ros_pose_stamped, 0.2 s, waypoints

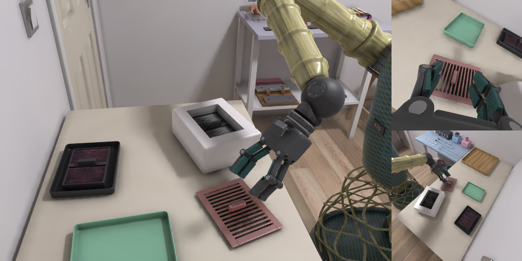R 661 256 884, 66 22 -72, 33 -95 1, 69. Camera 844 818 1392, -9 -83 -55, -99 11 0
pose: {position: {x: 0.6611, y: 0.2565, z: 0.8836}, orientation: {x: -0.914, y: -0.154, z: -0.371, w: 0.060}}
gripper: {position: 0.0688}

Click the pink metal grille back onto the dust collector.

pose: {position: {x: 0.6792, y: 0.2634, z: 0.8614}, orientation: {x: -0.913, y: -0.155, z: -0.372, w: 0.060}}
gripper: {position: 0.0320}
